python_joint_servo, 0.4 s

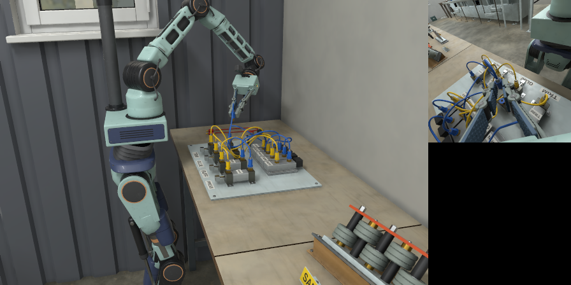R joints -36 45 -21 97 -17 87 150, 380 -2 1048, -50 -67 -56, -80 60 0, 13. Torso joints 437. Base. Camera -7 -1468 1454, 19 92 -33, 98 -21 -3
arm.servo_j([-0.627, 0.791, -0.365, 1.688, -0.292, 1.523, 2.610])
arm.gripper.move(0.013)
torso.move(0.437)
base.move(0.000, 0.000, 0.000)

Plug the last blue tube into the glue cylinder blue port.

arm.servo_j([-0.570, 0.934, -0.341, 1.698, -0.289, 1.353, 2.641])
arm.gripper.move(0.000)
